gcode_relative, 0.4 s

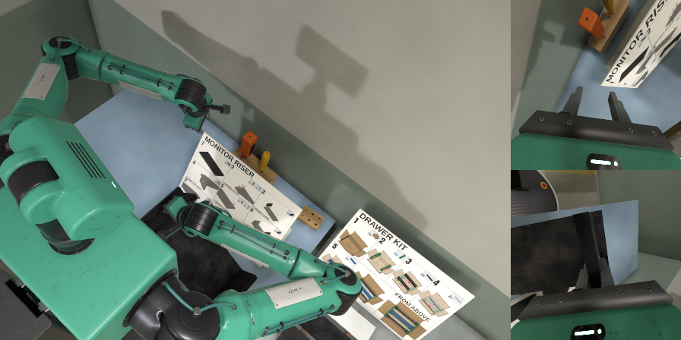R 302 40 280, 2 60 -80, 2 80 60, 16. L 586 174 321, 30 3 -95, -90 -33 -29, 50. Base. Camera 14 -324 1378, 45 22 -86, 63 -77 14

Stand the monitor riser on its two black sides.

T1 G91 G1 X13.0 Y9.2 Z55.3 A9.8 B0.8 C2.0 S0.0
T2 G91 G1 X-54.6 Y65.7 Z-26.8 A14.2 B-11.4 C-20.3 S49.9
